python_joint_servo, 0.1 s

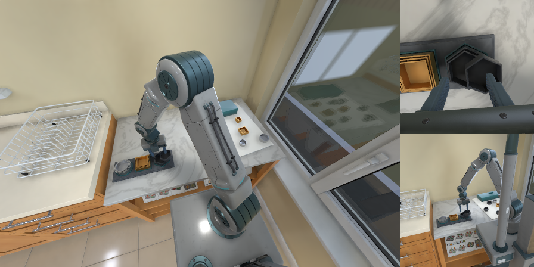R joints -21 30 16 117 -15 34 47, 431 247 100, 1 0 -100, 0 -100 0, 58. Torso joints 549. Base. Head -15 51. Camera -3 130 735, 61 -17 -77, -26 -96 0
arm.servo_j([-0.365, 0.525, 0.275, 2.042, -0.257, 0.600, 0.819])
arm.gripper.move(0.058)
torso.move(0.549)
base.move(0.000, 0.000, 0.000)
head.move(-0.267, 0.883)

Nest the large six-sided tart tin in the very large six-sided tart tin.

arm.servo_j([-0.346, 0.507, 0.281, 2.059, -0.254, 0.600, 0.796])
arm.gripper.move(0.075)
head.move(-0.266, 0.882)
